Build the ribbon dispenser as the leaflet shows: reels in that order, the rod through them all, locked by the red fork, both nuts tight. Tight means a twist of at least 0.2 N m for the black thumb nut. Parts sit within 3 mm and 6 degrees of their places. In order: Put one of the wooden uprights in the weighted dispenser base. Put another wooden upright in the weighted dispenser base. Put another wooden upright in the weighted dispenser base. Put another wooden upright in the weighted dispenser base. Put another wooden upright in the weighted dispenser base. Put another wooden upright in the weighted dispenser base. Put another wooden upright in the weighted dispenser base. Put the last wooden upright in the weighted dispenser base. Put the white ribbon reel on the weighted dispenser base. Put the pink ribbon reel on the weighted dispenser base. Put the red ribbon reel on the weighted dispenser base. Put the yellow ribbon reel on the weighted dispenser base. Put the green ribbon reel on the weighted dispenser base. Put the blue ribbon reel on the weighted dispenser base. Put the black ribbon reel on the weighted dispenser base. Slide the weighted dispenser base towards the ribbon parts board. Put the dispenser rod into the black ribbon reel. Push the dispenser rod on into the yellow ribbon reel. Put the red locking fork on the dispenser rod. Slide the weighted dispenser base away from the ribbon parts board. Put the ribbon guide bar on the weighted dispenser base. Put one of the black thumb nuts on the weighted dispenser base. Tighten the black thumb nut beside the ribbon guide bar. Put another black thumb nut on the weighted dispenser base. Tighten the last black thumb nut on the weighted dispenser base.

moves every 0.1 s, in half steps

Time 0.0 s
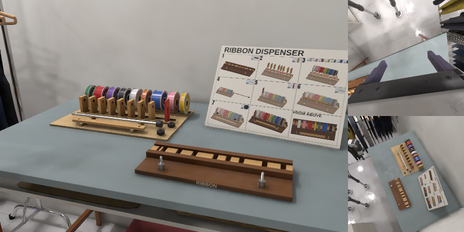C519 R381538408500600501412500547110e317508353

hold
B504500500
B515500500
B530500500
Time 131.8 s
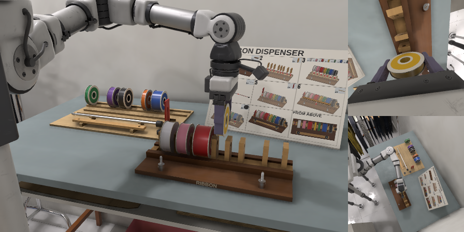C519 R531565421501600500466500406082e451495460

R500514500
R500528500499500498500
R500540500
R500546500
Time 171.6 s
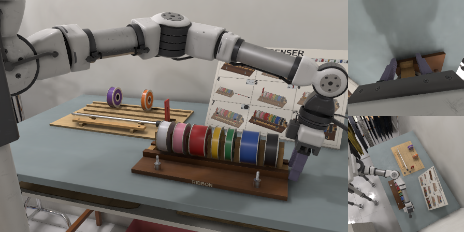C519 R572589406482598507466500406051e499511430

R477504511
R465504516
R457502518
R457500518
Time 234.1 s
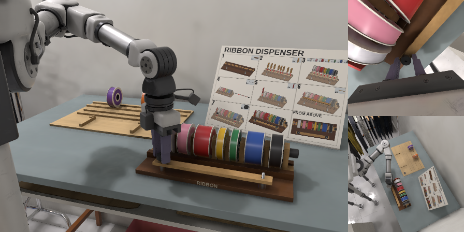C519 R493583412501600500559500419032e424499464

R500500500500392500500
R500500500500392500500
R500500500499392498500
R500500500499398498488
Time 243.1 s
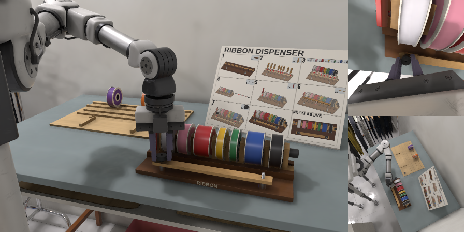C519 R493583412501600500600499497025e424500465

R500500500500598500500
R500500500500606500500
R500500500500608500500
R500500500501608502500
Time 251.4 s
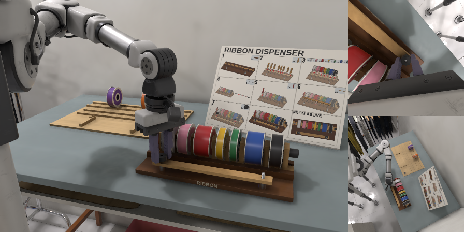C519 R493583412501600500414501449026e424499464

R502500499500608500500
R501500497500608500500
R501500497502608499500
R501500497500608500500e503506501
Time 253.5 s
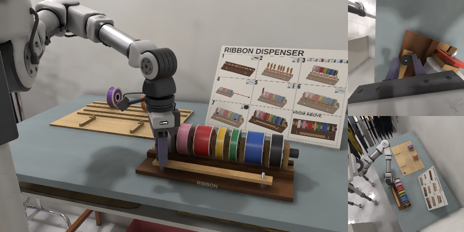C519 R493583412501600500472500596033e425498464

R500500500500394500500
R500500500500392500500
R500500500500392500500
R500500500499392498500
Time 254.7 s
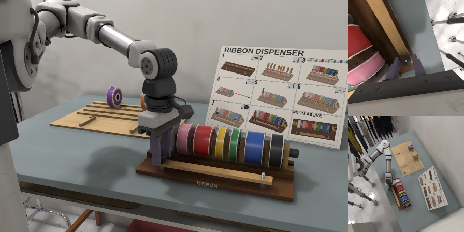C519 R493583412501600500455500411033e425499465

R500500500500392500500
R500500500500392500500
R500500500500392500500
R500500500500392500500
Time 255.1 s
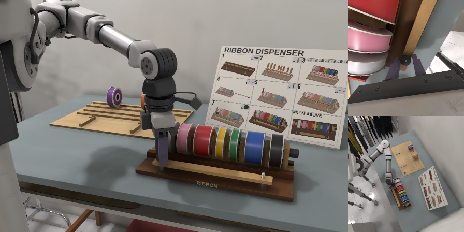C519 R493583412501600500532500405033e424499465

R500500500500392500500
R500500500500392500500
R500500500500392500500
R500500500502392499500
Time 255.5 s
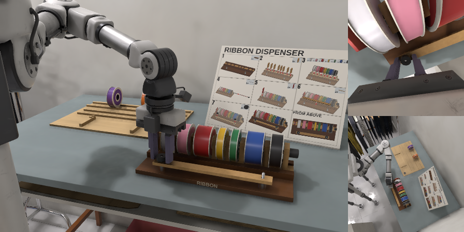C519 R493583412501600500590499457033e424500465

R500500500502392499500
R500500500500398500488
R500500500499426498500
R500500500500456500500
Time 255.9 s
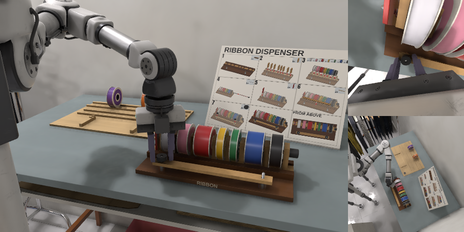C519 R493583412501600500598499519032e424500465

R500500500500480500500
hold
hold
R500500500500502500496
hold
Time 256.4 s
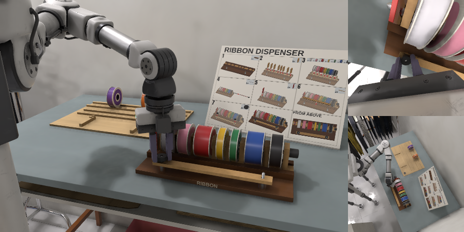C519 R493583412501600500597499524024e424500465

R500500500500500500500
hold
hold
R500500500500526500500
R500500500500556500500
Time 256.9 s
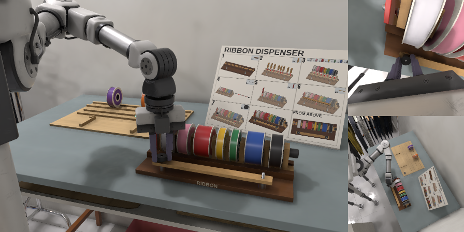C519 R493583412501600500599499511024e424500465

R500500500500582500500e500506500
R500500500500598500500
R500500500500606500500
R500500500501608502500
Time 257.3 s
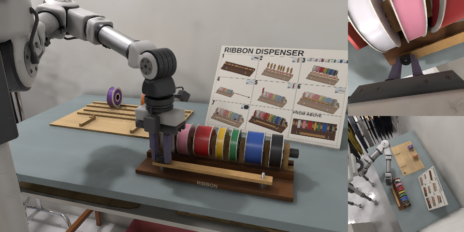C519 R493583412501600500582499443024e424500465

R500500500501608502500
R500500500500608500500
R500500500500608500500e499500498
R502500499500608500500
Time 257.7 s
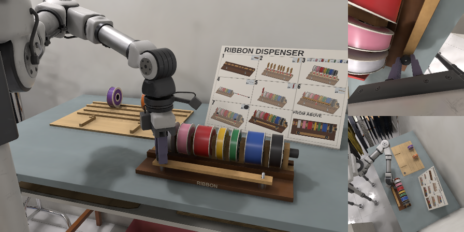C519 R493583412501600500516500401024e424499465

R502500499501608502500
R502500499501608502500
R502500499500608500500
R502500499500608500500
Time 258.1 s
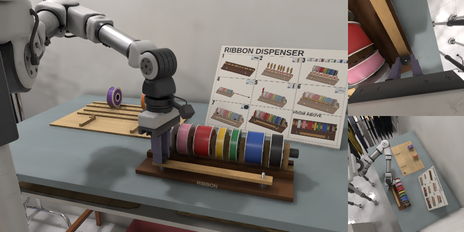C519 R493583412501600500449501414024e424499464

R502500499500608500500e503506501
R502500499500608500500
R501500497500608500500
R501500497500608500500
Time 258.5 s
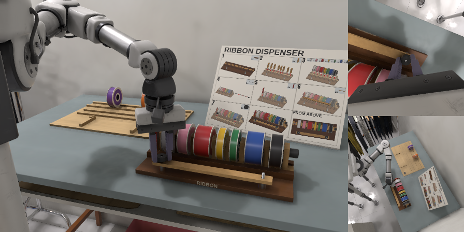C519 R493583412501600500403501476024e424499465

R501500497500610500500
R501500497500610500500
R499500498500608500500
R499500498500608500500e499500498
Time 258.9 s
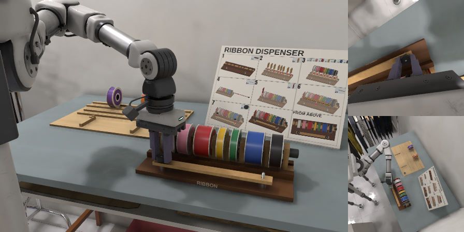C519 R493583412501600500421501561024e425498464

R499500498501608502500
R499500498501608502500
R499500498500608500500
R499500498501602502510
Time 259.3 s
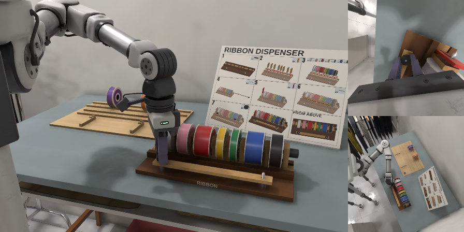C519 R493583412501600500488500599024e424498464

R499500498501576502509
R499500498500544500500
R500500500500518500500
hold
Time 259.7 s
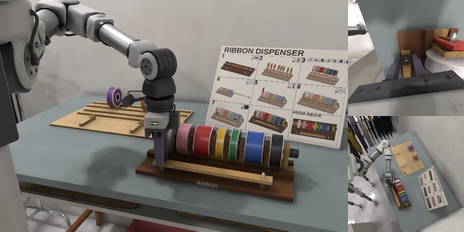C519 R493583412501600500517500599033e425497464

R500500500
hold
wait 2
R500500500500476500500
R500500500500450500500
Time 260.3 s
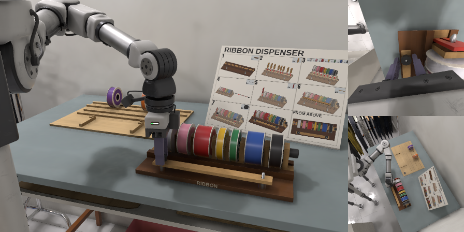C519 R493583412501600500510500599033e425497464

R500500500500426500500e499510503
R500500500500410500500
R500500500499402498500
R500500500500402500500
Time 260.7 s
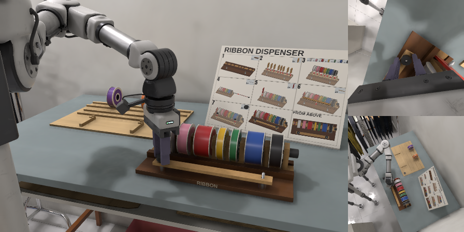C519 R493583412501600500450500587033e425499464

R500500500500402500500
R500500500500402500500
R500500500499402498500
R500500500499402498500
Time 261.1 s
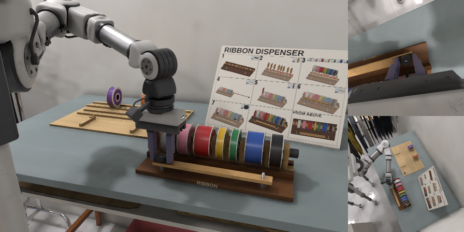C519 R493583412501600500405501532033e425499465

R500500500500400500500
R500500500500400500500
R500500500500402500500
R500500500500402500500
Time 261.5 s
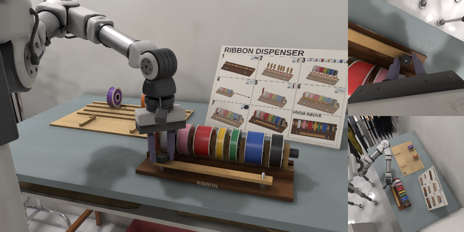C519 R493583412501600500408501461033e425499465

R500500500500402500500
R500500500499406498487
R500500500499432498500
R500500500500460500500
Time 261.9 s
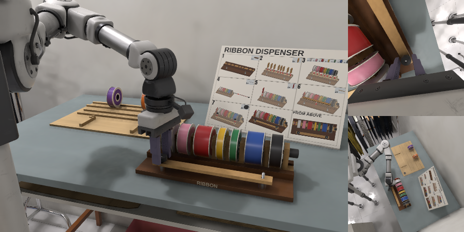C519 R493583412501600500450501414026e424500465

hold
R500500500500496500500
hold
hold
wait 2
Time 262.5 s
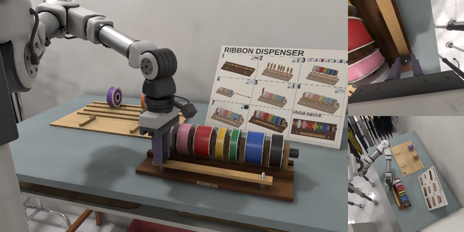C519 R493583412501600500456501410026e424500465

R500500500500524500500
R500500500500550500500
R500500500500574500500
R500500500500590500500
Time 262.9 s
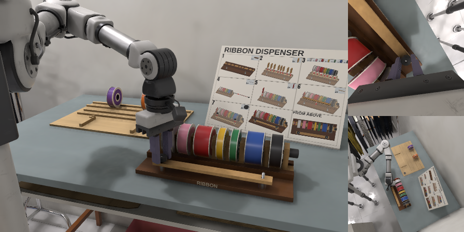C519 R493583412501600500424501435026e424499465

R500500500501598502500
R500500500501598502500
R500500500500598500500
R500500500500598500500
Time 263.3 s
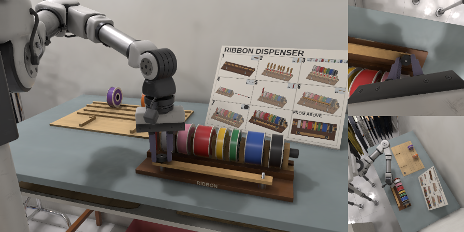C519 R493583412501600500400501502026e425498464

R500500500500600500500
R500500500500600500500e500504500
R500500500501598502500
R500500500501598502500
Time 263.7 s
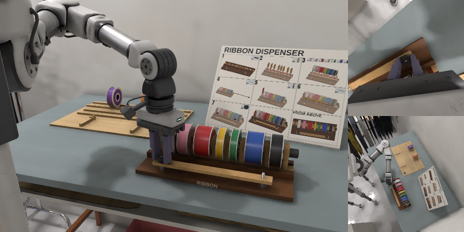C519 R493583412501600500421501561026e425499464

R500500500501598502500
R500500500500598500500
R500500500500496500500
hold
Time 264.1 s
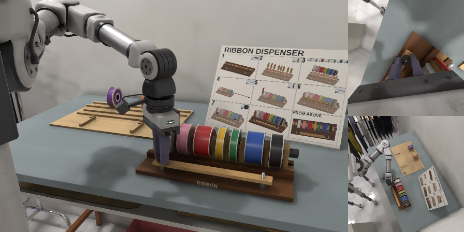C519 R493583412501600500448500585026e425498464

hold
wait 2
R500500500500500500490
hold
hold
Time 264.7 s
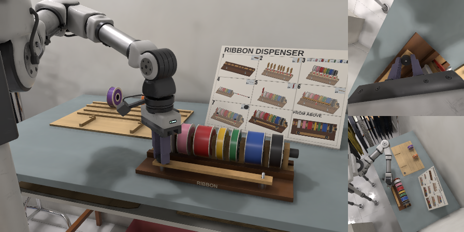C519 R493583412501600500446501584025e425498464

hold
hold
R500500500500502500500
R500500500500506500500
R500500500500512500500
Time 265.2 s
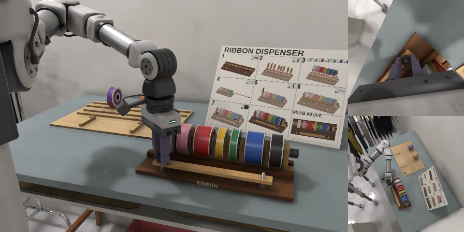C519 R493583412501600500448500586025e425498464

R500500500500514500500
R500500500500516500500
R500500500500516500500
R500500500500516500500
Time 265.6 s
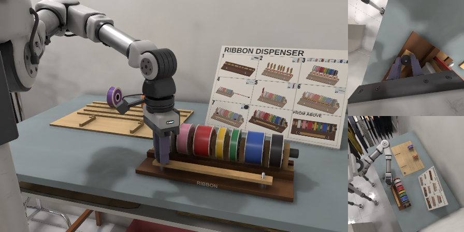C519 R493583412501600500457500590025e425498464

R500500500500516500500
R500500500500518500500
R500500500500518500500
R500500500500514500500
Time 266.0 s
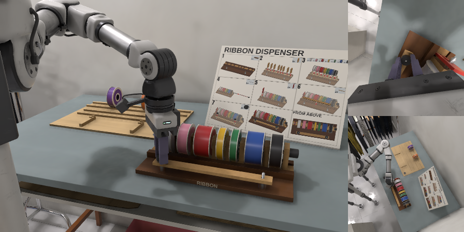C519 R493583412501600500469500595025e425498464

R500500500500508500500
R500500500500506500500
R500500500500506500500
R500500500500504500500
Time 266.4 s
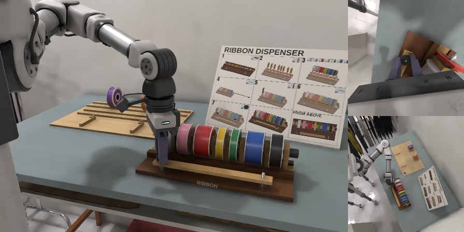C519 R493583412501600500473500596024e425498464

R500500500500506500500
R500500500500510500500
R500500500500514500500
R500500500500512500500
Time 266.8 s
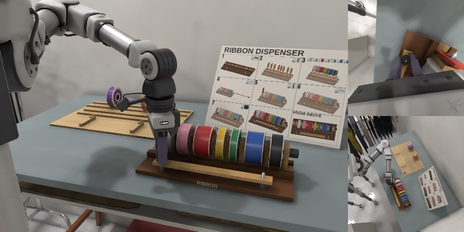C519 R493583412501600500480500598024e425498464

R500500500500510500500
R500500500500508500500
R500500500500506500500
R500500500500506500500
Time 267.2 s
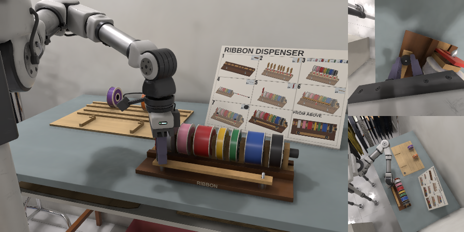C519 R493583412501600500484500599024e425498464

R500500500500508500500
R500500500500508500500
R500500500500506500500
R500500500500506500500
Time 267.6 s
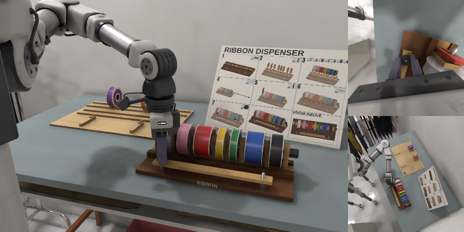C519 R493583412501600500488500599024e425498464

R500500500500508500500
R500500500500508500500
R500500500500508500500
R500500500500508500500
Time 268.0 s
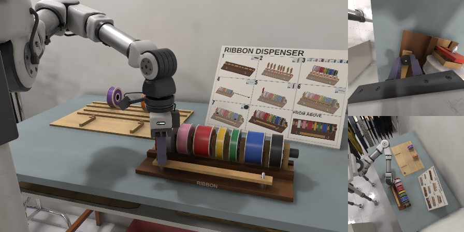C519 R493583412501600500492500600024e425498464

hold
R500500500500506500500
R500500500500508500500
R500500500500508500500
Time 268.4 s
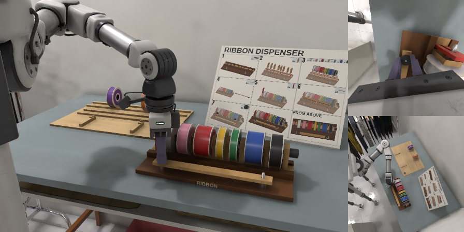C519 R493583412501600500496500600024e425497464

R500500500500508500500
R500500500500500500500
hold
hold
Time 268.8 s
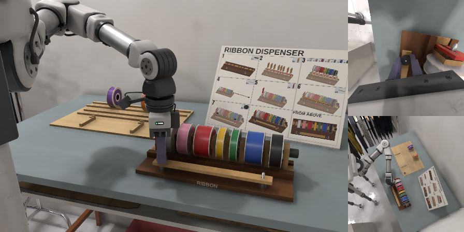C519 R493583412501600500496500600024e425497464

hold
hold
R500500500500498500516
hold
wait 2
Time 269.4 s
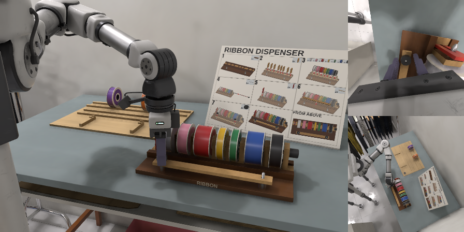C519 R493583412501600500496500600040e425497464

hold
R500486500
R500468500
R499442503
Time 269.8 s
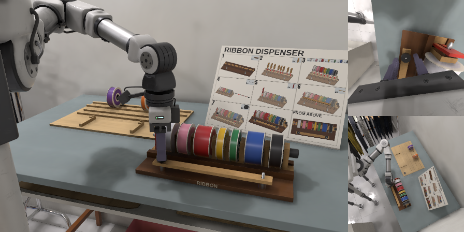C519 R493579412501600500496500600040e424496464

R500420504500496500500
R499416526500478500500
R497426550500456500500e445482488
R495454570498438501500e442516497
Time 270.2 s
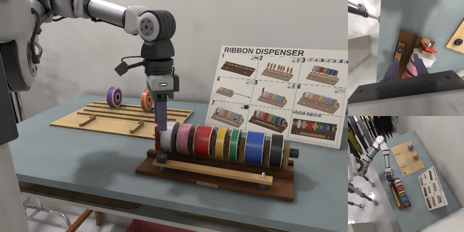C519 R492562419501600500474500597040e415488461

R495482582498428501500e447518496
R495498586500424500500
R493500587500424500500
R492500586500426500500
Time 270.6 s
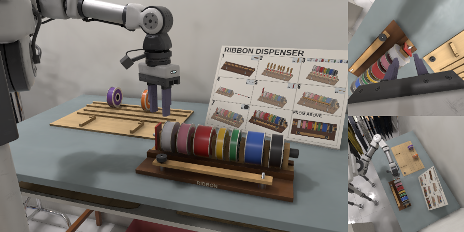C519 R491561438501600499427501568040e405490460

R494502585500426500500
R494502585500424500500
R494502585501424502500
R494504585501426502500
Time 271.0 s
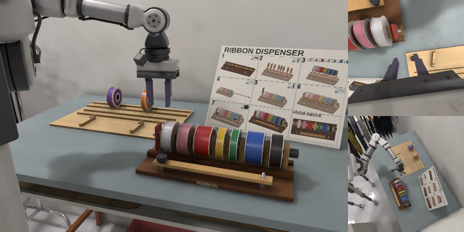C519 R490561456501600499402501519040e401489458

R494512585500428500500
R494536573502436499500
R496562556502450499500
R498576532500470500500
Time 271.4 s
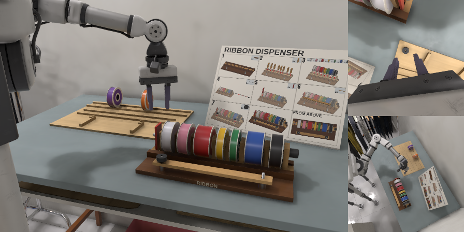C519 R489571470502600499403501476040e401491459

R499576514500486500500
R499558503
R500536500
R502520499
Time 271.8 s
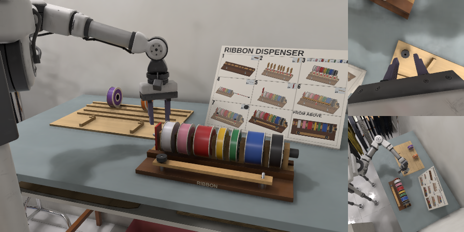C519 R489581471501600499404501473040e403498461

R500512500
R500506500
hold
hold
R500500500
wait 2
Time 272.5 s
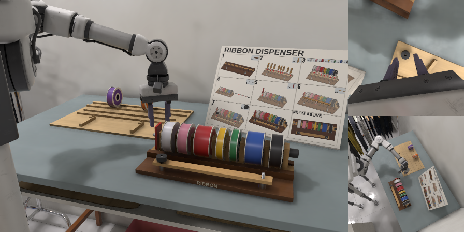C519 R489583471502600500404501473040e403499461

R502516499
R503530498501502502500
R503536498
R502532499
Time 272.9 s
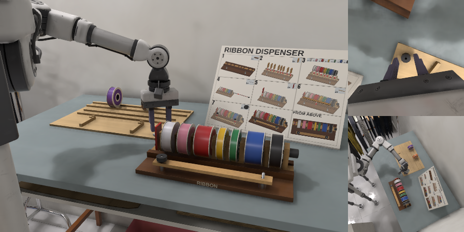C519 R489588471501600500404501474040e405501462

R500520500
hold
hold
R500500500500500500479
hold
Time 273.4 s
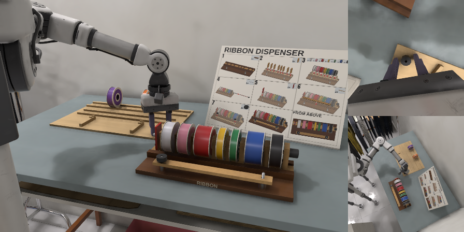C519 R489591471501600500404501474040e405502462

hold
hold
hold
hold
R500496500500500500494
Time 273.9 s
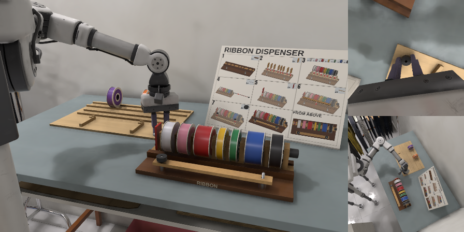C519 R489591471501600500404501474025e405503462

R500482500
R500462500
R498436501
R502414499
